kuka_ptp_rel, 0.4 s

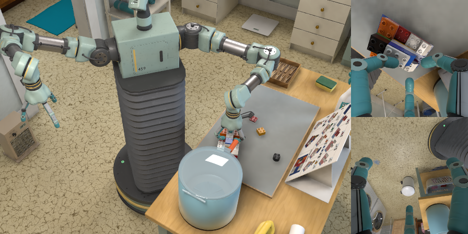R joints 7 114 8 109 -102 119 70, 322 -478 339, 0 0 -100, 0 100 0, 142, tips 0 -82 147, 71 41 147, -71 41 147. L joints 90 52 -96 111 -124 102 59, 463 261 107, 0 0 -100, 85 52 0, 45, tips 0 31 132, 26 -15 133, -27 -15 132. Torso joints 403. Base. Camera 1474 -262 1426, -66 18 -73, 28 96 -1

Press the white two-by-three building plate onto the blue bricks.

R: PTP_REL {A1 -0.94, A2 0.16, A3 0.53, A4 -0.36, A5 0.20, A6 -0.32, A7 0.06}
L: PTP_REL {A1 -2.93, A2 -0.26, A3 -0.42, A4 -0.90, A5 -1.34, A6 -2.55, A7 0.82}
L: GRIP(45.2)
